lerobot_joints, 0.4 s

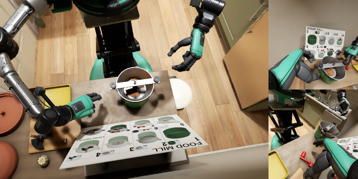R joints 95 47 -90 77 128 -91 -75, 482 -198 78, -23 -6 -97, -32 95 2, 96, tips 15 -12 123, 24 106 124, 6 106 126, -10 40 66, -21 39 60. L joints 83 95 -68 135 98 -38 58, 435 176 205, 2 -72 -70, -100 -3 0, 44, tips 15 -17 124, 23 -76 125, 6 -76 125, -10 -40 67, -22 -39 59. Torso joints 219. Base. Camera 736 -51 800, -35 9 -93, 24 97 0
{"right_j1.pos": 95.3, "right_j2.pos": 47.4, "right_j3.pos": -89.9, "right_j4.pos": 76.8, "right_j5.pos": 127.9, "right_j6.pos": -91.5, "right_j7.pos": -75.2, "right_grip.pos": 100, "right_thumb_x.pos": 15.0, "right_thumb_y.pos": -11.8, "right_thumb_z.pos": 123.0, "right_index_x.pos": 24.0, "right_index_y.pos": 105.5, "right_index_z.pos": 123.9, "right_middle_x.pos": 5.9, "right_middle_y.pos": 105.9, "right_middle_z.pos": 125.8, "right_ring_x.pos": -10.1, "right_ring_y.pos": 40.1, "right_ring_z.pos": 65.7, "right_little_x.pos": -21.1, "right_little_y.pos": 38.8, "right_little_z.pos": 59.7, "left_j1.pos": 83.3, "left_j2.pos": 94.9, "left_j3.pos": -67.6, "left_j4.pos": 135.1, "left_j5.pos": 97.7, "left_j6.pos": -37.9, "left_j7.pos": 57.6, "left_grip.pos": 46, "left_thumb_x.pos": 14.8, "left_thumb_y.pos": -17.1, "left_thumb_z.pos": 124.5, "left_index_x.pos": 23.3, "left_index_y.pos": -75.9, "left_index_z.pos": 125.1, "left_middle_x.pos": 6.0, "left_middle_y.pos": -76.1, "left_middle_z.pos": 125.3, "left_ring_x.pos": -9.7, "left_ring_y.pos": -40.3, "left_ring_z.pos": 66.5, "left_little_x.pos": -21.7, "left_little_y.pos": -39.0, "left_little_z.pos": 59.3, "t1.pos": 218.6, "forward.pos": 0.0, "left.pos": 0.0, "turn_left.pos": 0.0}

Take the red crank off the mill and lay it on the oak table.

{"right_j1.pos": 97.4, "right_j2.pos": 51.8, "right_j3.pos": -91.9, "right_j4.pos": 83.4, "right_j5.pos": 127.1, "right_j6.pos": -84.8, "right_j7.pos": -70.5, "right_grip.pos": 77, "right_thumb_x.pos": 15.0, "right_thumb_y.pos": 4.5, "right_thumb_z.pos": 124.2, "right_index_x.pos": 24.0, "right_index_y.pos": 88.5, "right_index_z.pos": 125.1, "right_middle_x.pos": 5.9, "right_middle_y.pos": 94.6, "right_middle_z.pos": 125.2, "right_ring_x.pos": -10.2, "right_ring_y.pos": 40.1, "right_ring_z.pos": 65.8, "right_little_x.pos": -20.7, "right_little_y.pos": 38.9, "right_little_z.pos": 59.7, "left_j1.pos": 83.5, "left_j2.pos": 95.0, "left_j3.pos": -67.4, "left_j4.pos": 135.2, "left_j5.pos": 97.9, "left_j6.pos": -38.0, "left_j7.pos": 57.6, "left_grip.pos": 46, "left_thumb_x.pos": 14.8, "left_thumb_y.pos": -16.8, "left_thumb_z.pos": 124.8, "left_index_x.pos": 23.3, "left_index_y.pos": -76.0, "left_index_z.pos": 125.2, "left_middle_x.pos": 6.0, "left_middle_y.pos": -76.3, "left_middle_z.pos": 125.3, "left_ring_x.pos": -9.7, "left_ring_y.pos": -40.4, "left_ring_z.pos": 66.6, "left_little_x.pos": -21.6, "left_little_y.pos": -39.0, "left_little_z.pos": 59.1, "t1.pos": 217.5, "forward.pos": -0.1, "left.pos": 0.0, "turn_left.pos": 0.0}
